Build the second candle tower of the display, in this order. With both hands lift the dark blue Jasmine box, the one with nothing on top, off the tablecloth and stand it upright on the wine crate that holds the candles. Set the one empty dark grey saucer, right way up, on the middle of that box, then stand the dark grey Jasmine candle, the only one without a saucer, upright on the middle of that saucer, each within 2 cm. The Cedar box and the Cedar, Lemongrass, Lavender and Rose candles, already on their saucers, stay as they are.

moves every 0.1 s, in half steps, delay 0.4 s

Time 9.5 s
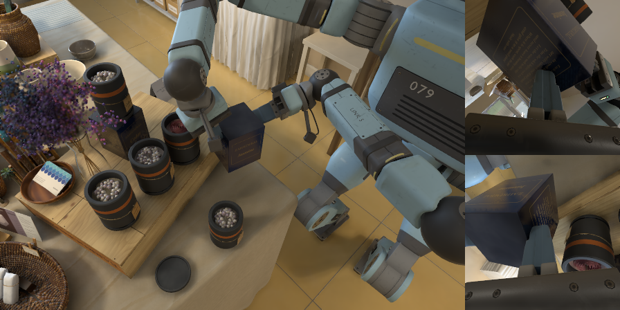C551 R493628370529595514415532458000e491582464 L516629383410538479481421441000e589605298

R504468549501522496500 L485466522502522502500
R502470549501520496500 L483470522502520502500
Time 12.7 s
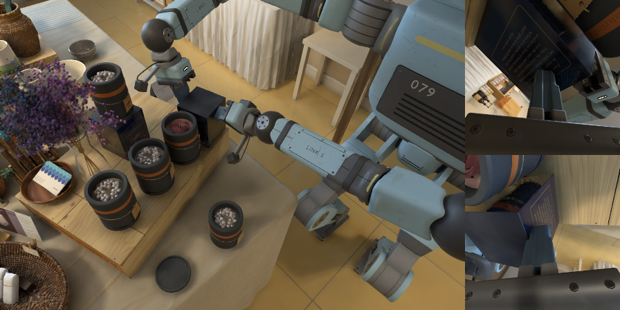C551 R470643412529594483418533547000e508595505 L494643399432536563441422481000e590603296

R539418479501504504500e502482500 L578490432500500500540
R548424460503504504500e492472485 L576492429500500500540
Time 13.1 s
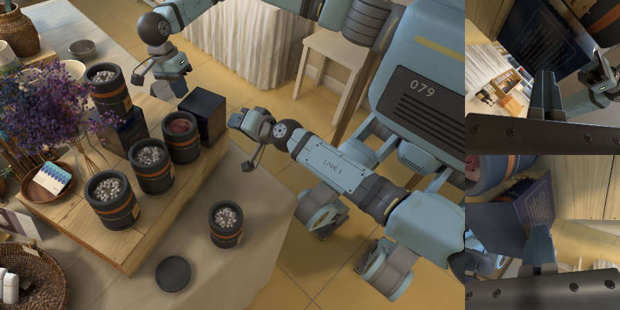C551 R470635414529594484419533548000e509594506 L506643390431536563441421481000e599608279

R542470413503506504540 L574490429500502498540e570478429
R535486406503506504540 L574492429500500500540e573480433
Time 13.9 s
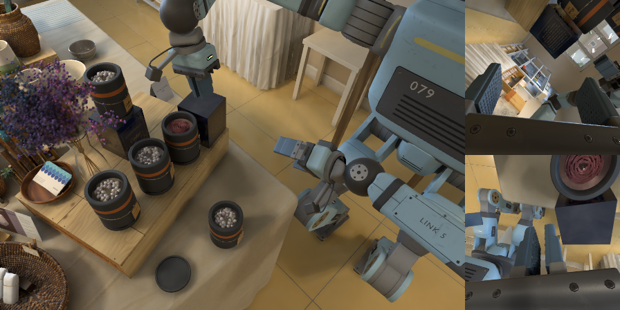C551 R487618382520597487421524556032e497581483 L539639358431537563441421481094e631604247

R492548408503506506500 L537496467
R485554411503508506500 L516498484
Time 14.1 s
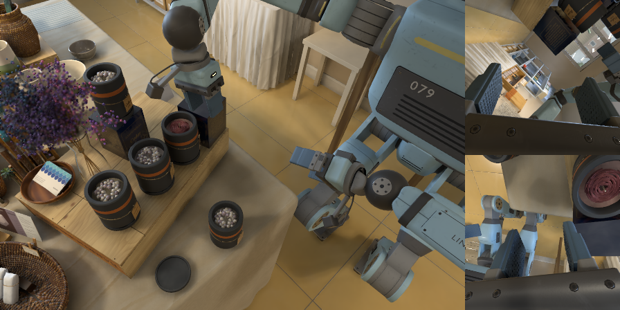C551 R488620371518598489422521559070e494579472 L547638350431537563441421481094e640602241

R483558415503508506500
R478560418503508506500 L500500500
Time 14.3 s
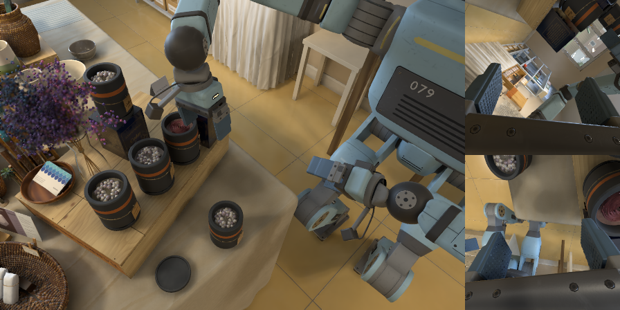C551 R489624360515598491423518562094e492577461 L554637344431537563441421481094e649599238

R474562422503506506500e500514411
R471568426503506506500
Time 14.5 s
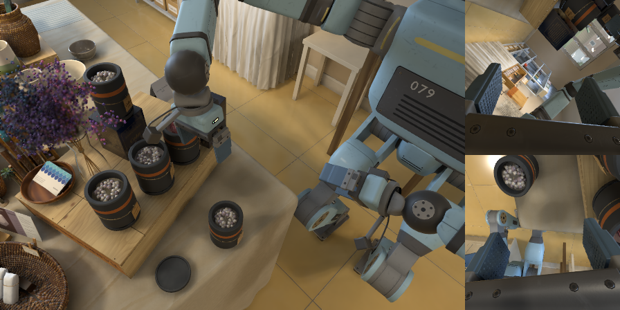C551 R488630350513599492424515564094e490578451 L558637341431537563441421481094e652597237

R469570429503508506500 L500500498
R466574435503506506500
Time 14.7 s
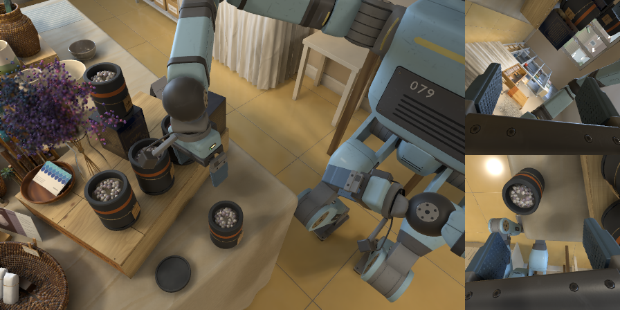C551 R486637340510599493426512566094e489580440 L558637341432537563441422482094e652597237

R464576439503506506500 L500500500
R461580444503506504500
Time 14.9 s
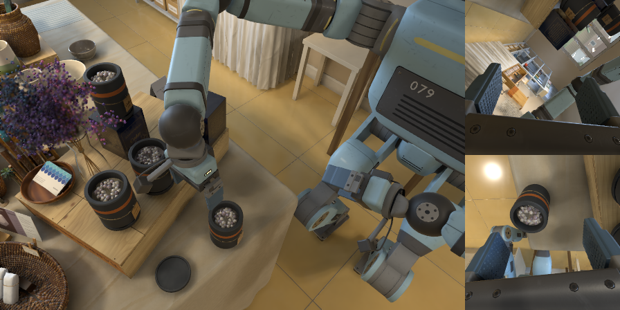C551 R483644332508600495427509568094e490582430 L558637341432537563441422482094e652597237

R460584450503506504500
R461586459503504506500
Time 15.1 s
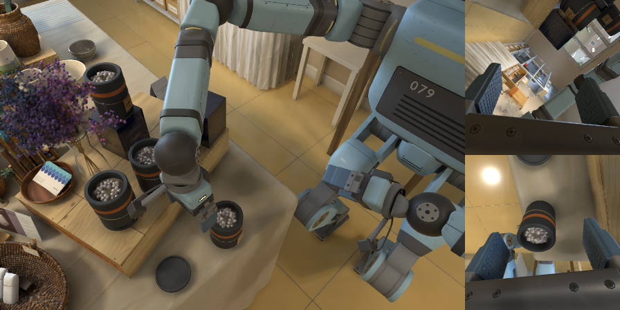C551 R480651324506600496429507570094e491586420 L558637340432537563441422482094e652597236

R466584469501504506500
R476568483
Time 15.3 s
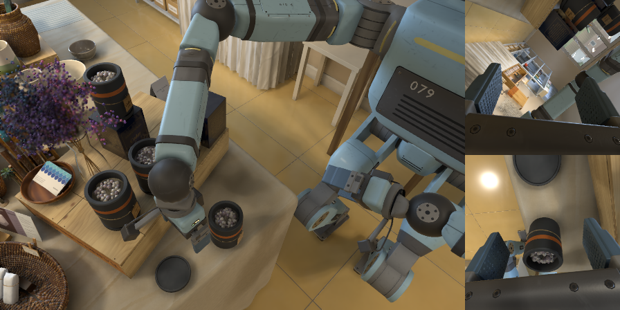C551 R476660317504600497431504572094e492591412 L558637341432537563441422482094e652597236

R487548494500502502500
R494524501
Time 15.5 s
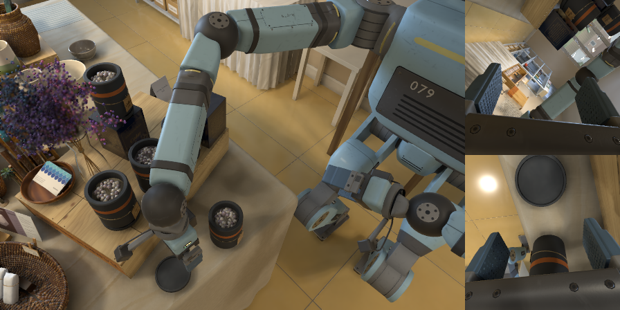C551 R472670311502600499432502574094e495598404 L558637341432537563441422482094e652597236

hold
hold
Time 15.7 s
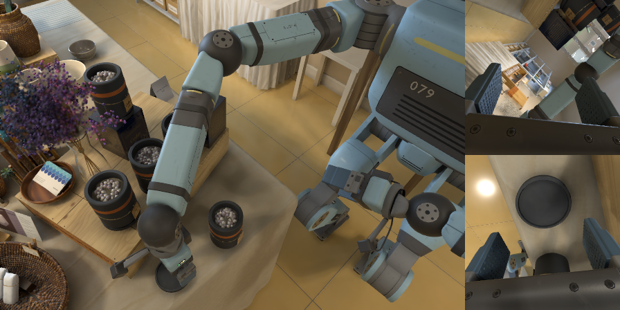C551 R469679308501600500433501575094e497603399 L558637340432537563441422481094e652597236

hold
hold
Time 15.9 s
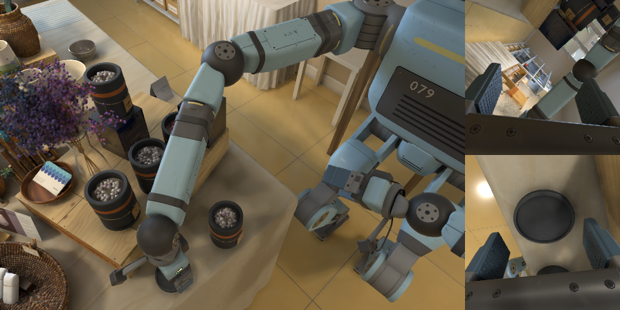C551 R468683308500600500434500575094e497605398 L558637341432537563441422482094e652597236

R498520500
R498540500
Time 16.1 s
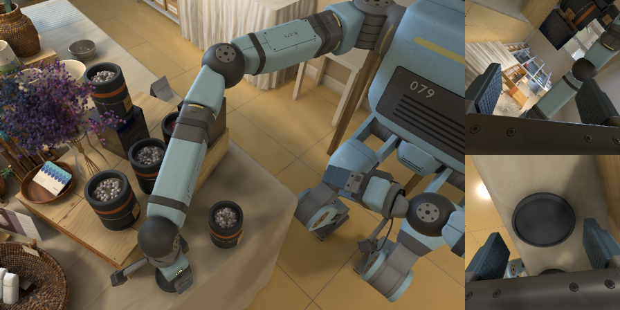C551 R468683308500600500434500575094e497605398 L558637341432537563441422482094e652597236

R500544500
R500536502
R500518500
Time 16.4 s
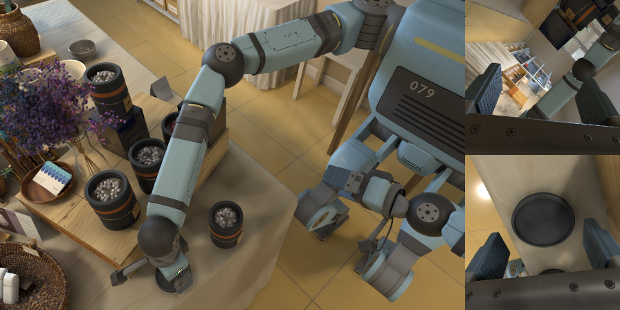C551 R468683308500600499434500575094e497606398 L558637341432537563441422482094e652597236

R500506500
hold
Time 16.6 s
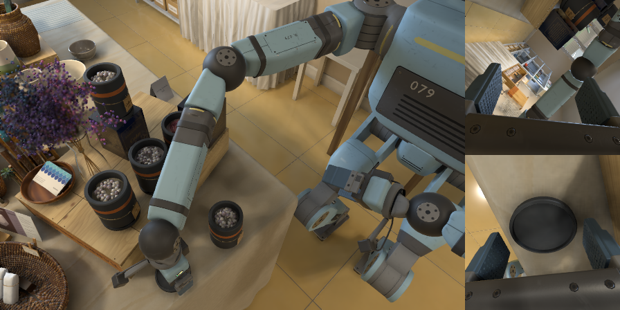C551 R468689308500600500434500575094e498609397 L558637341432537563441422481094e652597236

R500500500502500500476
hold
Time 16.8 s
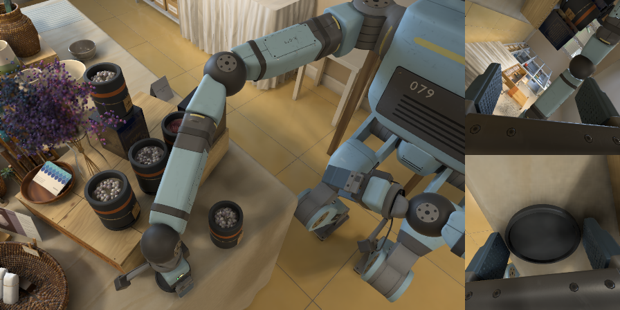C551 R468692308500600500434500575094e498610397 L558637341432537563441422482094e652597236

hold
hold
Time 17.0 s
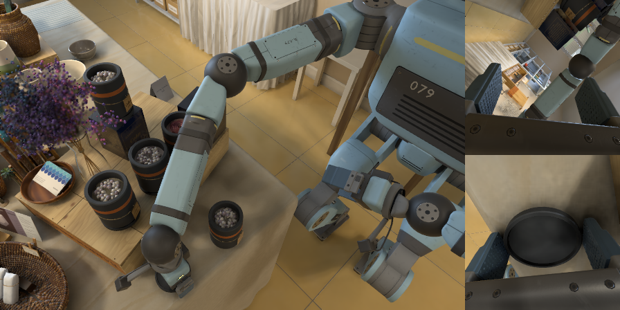C551 R468692308500600500434500575094e498611397 L558637341432537563441422482094e652597236

R500498500
R500488500
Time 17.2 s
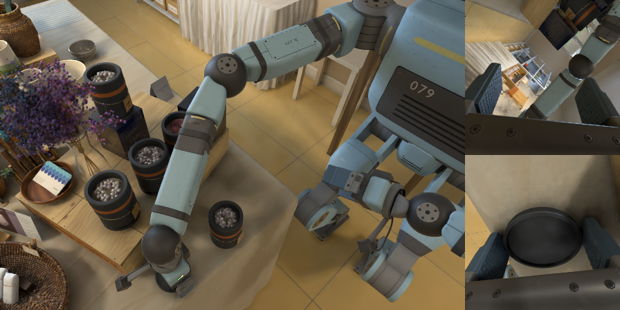C551 R468692308500600500434500575094e499610396 L558637341432537563441422482094e652597236

R500472500
R500456500e495468509
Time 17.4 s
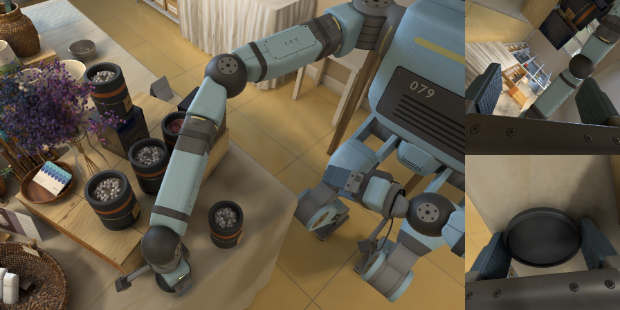C551 R468692308500600500434500575086e499610396 L558637341432537563441422482094e652597236

R500446500e494462511
R500450500e495468507
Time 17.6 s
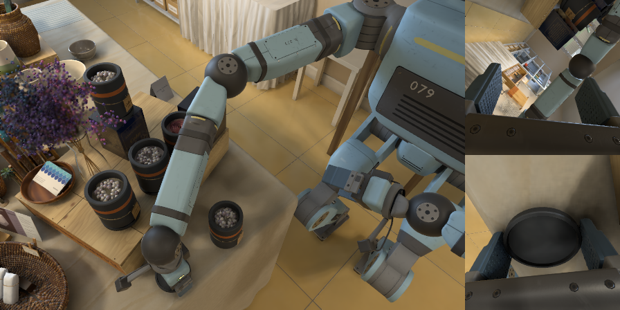C551 R468692308500600500434500575086e499610396 L558637341432537563441422482094e652597236

R500462500
R500480500
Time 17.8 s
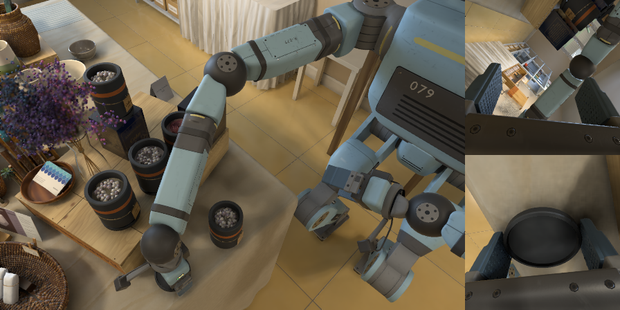C551 R468688308500600500434500575086e498607397 L558637341432537563441422482094e652597236

hold
hold
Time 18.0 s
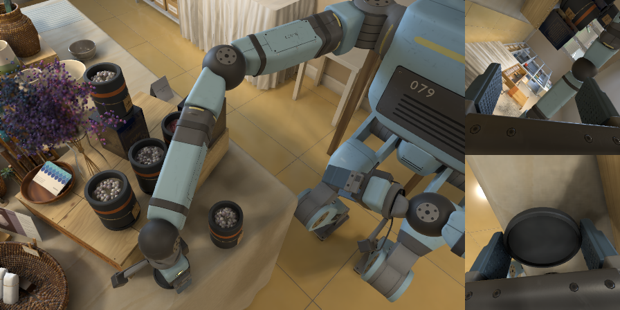C551 R468682308500600500434500575086e497603398 L558637341432537563441422482094e652597236

hold
R503476508
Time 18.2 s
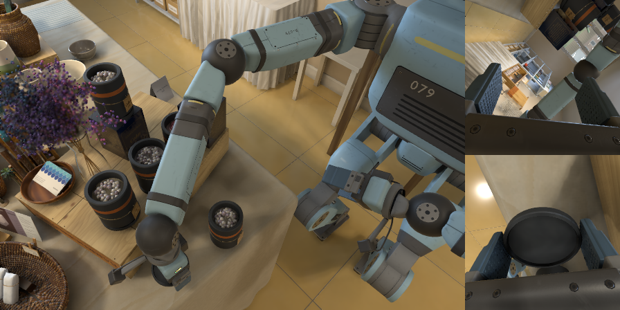C551 R468679308500600500434500575086e497602399 L558637341432537563441422481094e652597236

R505448521
R511430540
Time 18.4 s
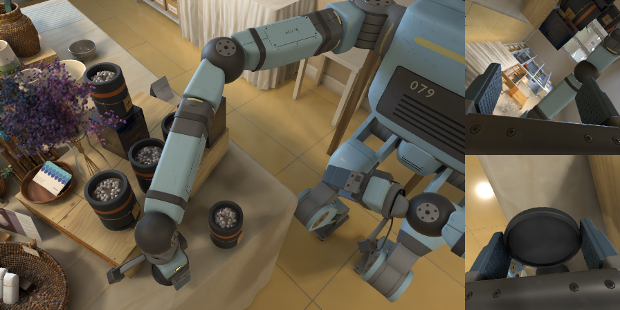C551 R468678308500600500434500575086e497602399 L558637341432537563441422482094e652597236

R519424557
R523424568
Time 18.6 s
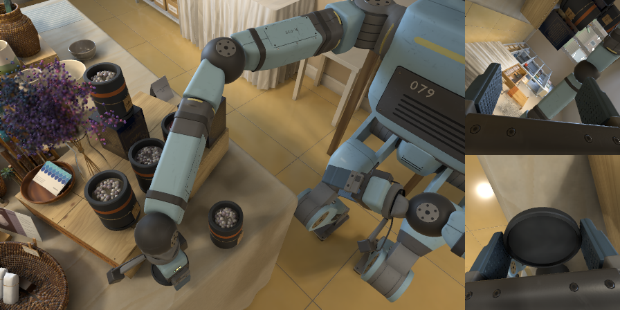C551 R468677309500600500434500575086e496600400 L558637340432537563441422481094e652597236

R527428572
R530432575
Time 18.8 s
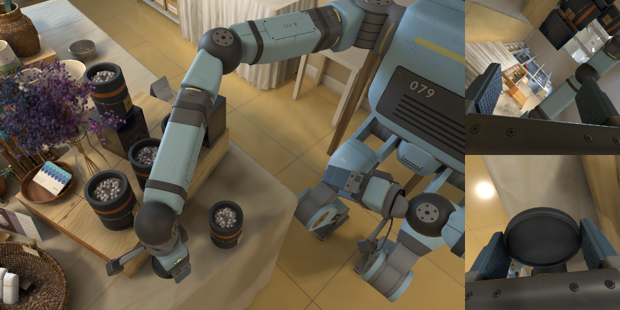C551 R469669313499600500434500575086e494595406 L558637340432537563441422481094e652597236

R534436579
R538440582e496462590
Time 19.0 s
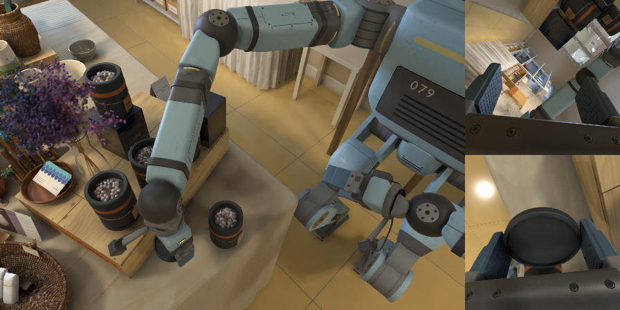C551 R472661320499600500434500575086e492589415 L558637340432537563441422481094e652597236

R540442582e500466589
R539446584e504472589
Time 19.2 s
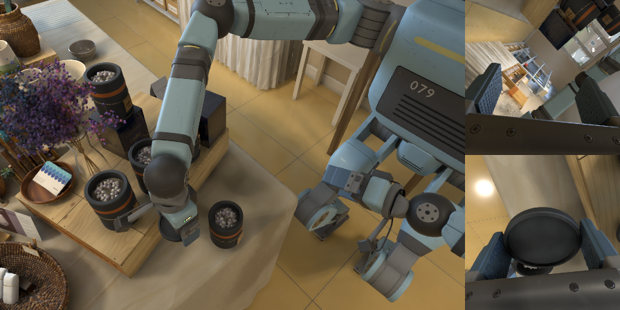C551 R475653328499600500434500575086e490584425 L558637341432537563441422482094e652597236

R539452586e508478592
R537456590e512484594
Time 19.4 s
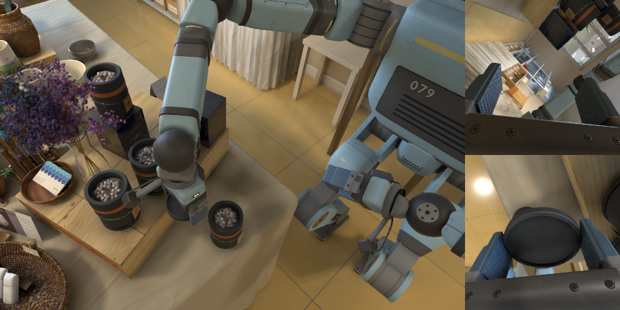C551 R479646337499600500434500575086e490580435 L558637341432537563441422482094e652597236

R534458591e515492597
R530464595e519500599
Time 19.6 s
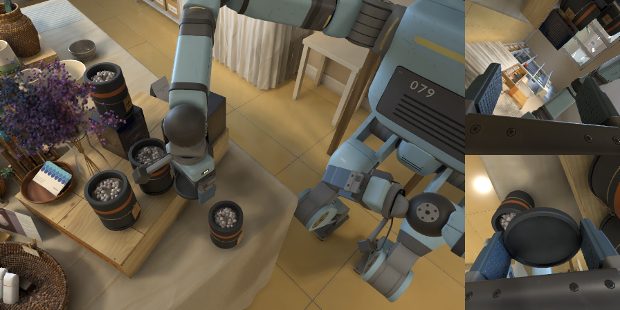C551 R483640347499600500434500575086e490577445 L558637341432537563441422482094e652597236

R523468598e523508602
R511472600e529514605
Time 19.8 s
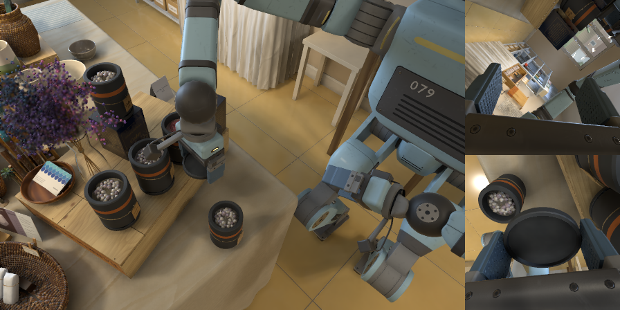C551 R488635356499600500434500575086e491575456 L558637341432537563441422482094e652597236

R499478603e533524603
R482488603e536534597
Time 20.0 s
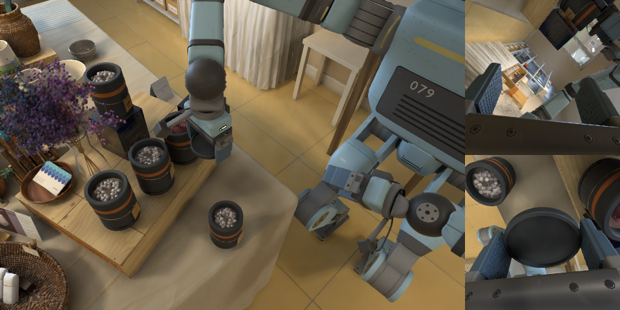C551 R491631367499600500434500575086e493575467 L558637341432537563441422481094e652597236

R469496599e538538592
R458510587e536538577
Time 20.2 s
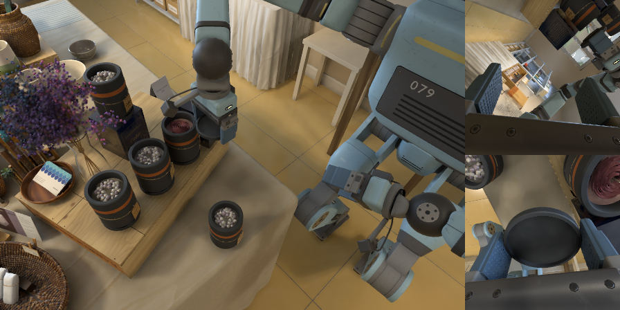C551 R493628378499600500434500575086e497576478 L558637341432537563441422482094e652597236

R454524571
R468538544
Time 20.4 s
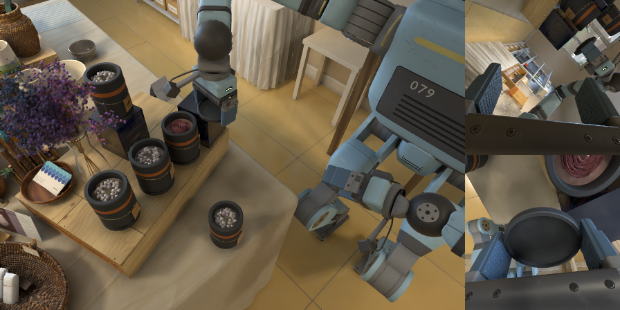C551 R491626389500600500434500575086e500580489 L558637341432537563441422482094e652597236

R485544518500500500500
R496536503
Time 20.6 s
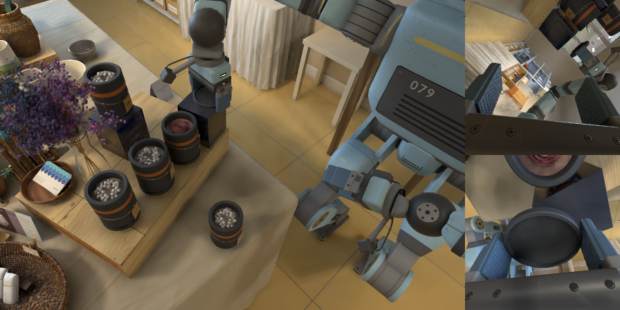C551 R487627399500600500434500575086e505584498 L558637341432537563441422482094e652597236

R498524500
R500510500
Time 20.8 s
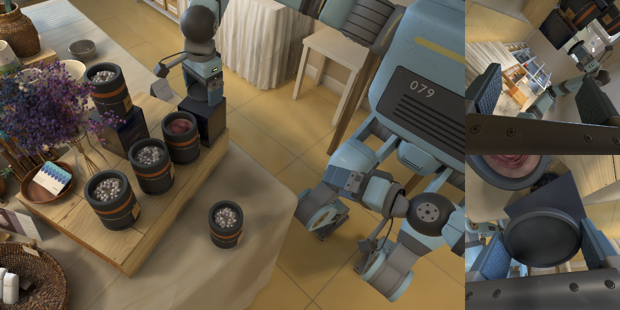C551 R483631405500600500434500575086e507588502 L558637341432537563441422482094e652597236

hold
hold
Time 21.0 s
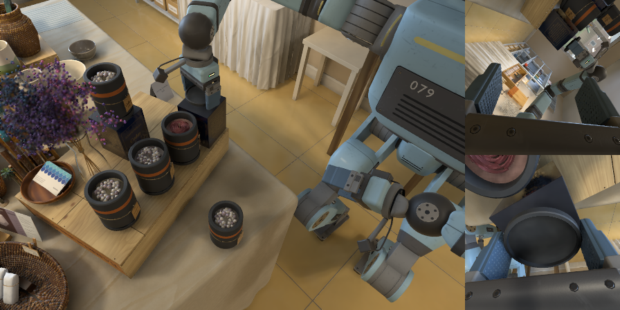C551 R482636405500600500434500575086e507589502 L558637341432537563441422482094e652597236

R500502500500500500510
hold
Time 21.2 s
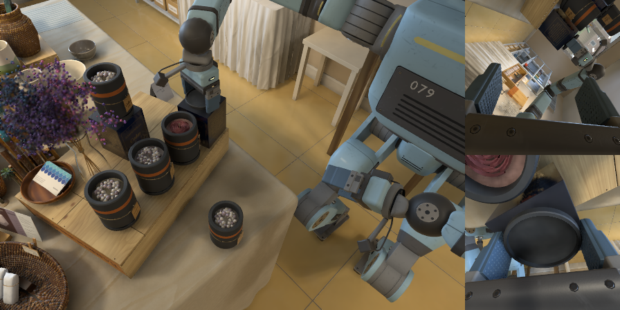C551 R482637405500600500434500575086e507589502 L558637341432537563441422482094e652597236

hold
hold
R500496500
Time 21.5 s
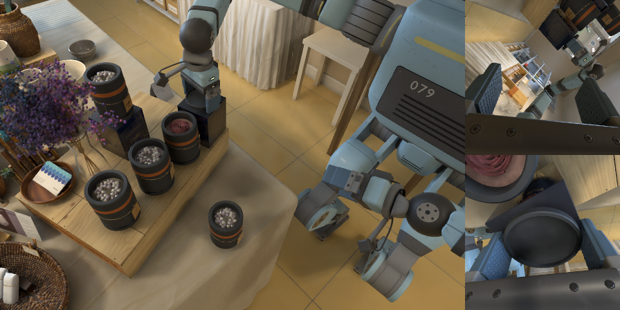C551 R482637405500600500434500575086e507589502 L558637341432537563441422482094e652597236

R500478500
R500460498
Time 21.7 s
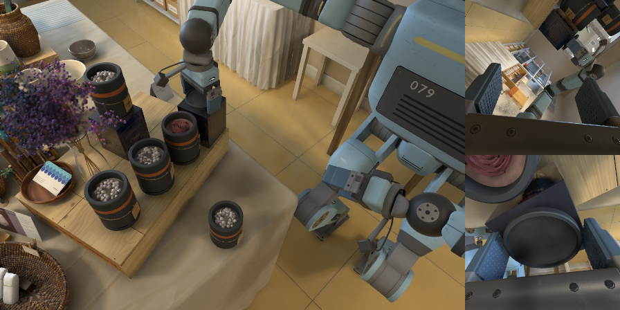C551 R482637405500600500434500575094e507589502 L558637341432537563441422482094e652597236

R503452480
R505452458
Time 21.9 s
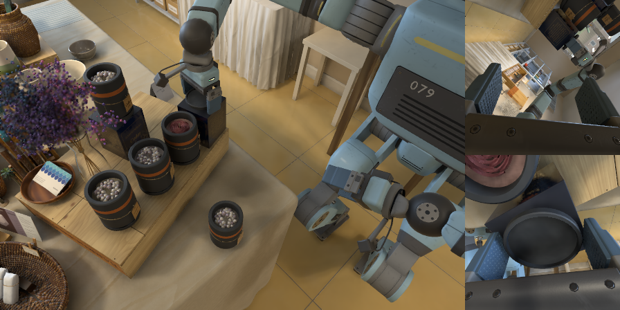C551 R482637405500600500434500575094e507589502 L558637341432537563441422482094e652597236

R513464431e471456442
R518478412
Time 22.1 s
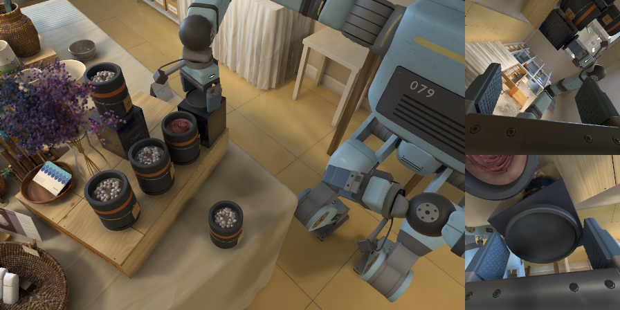C551 R482633405500600500434500575094e507588502 L558637341432537563441422482094e652597236

R521490404
R525506402
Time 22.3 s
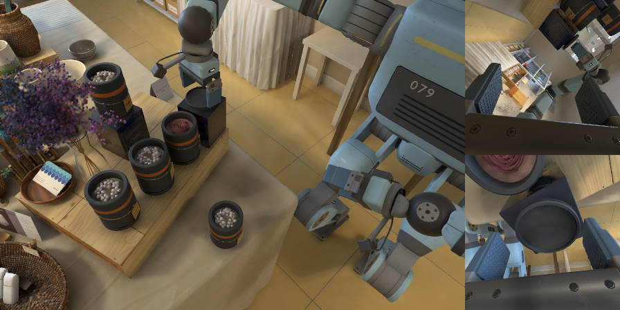C551 R483627401500600500434500575094e505586498 L558637341432537563441422482094e652597236

R526518407e472472410
R528528407e476478410
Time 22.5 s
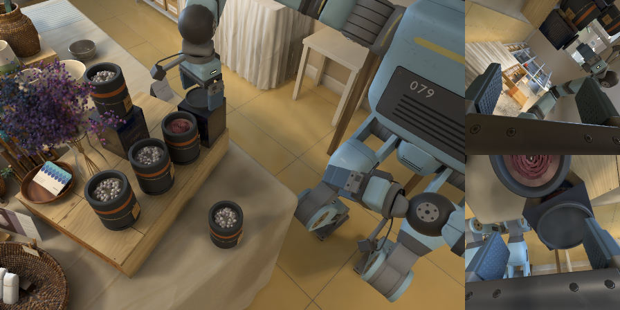C551 R485624391500600500434500575094e501580490 L558637341432537563441422482094e652597236

R528538411e479488415
R527548417
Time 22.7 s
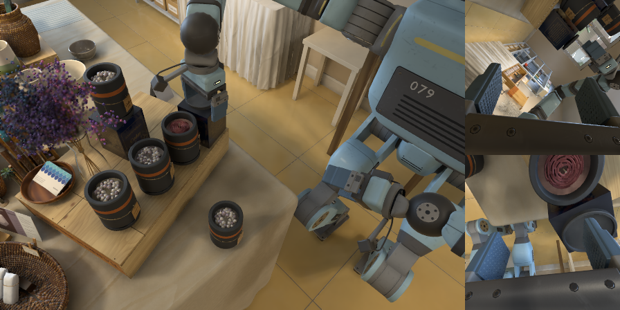C551 R487625380500600500434499575094e497577480 L558637341432537563441422482094e652597236

R524558423
R522564424
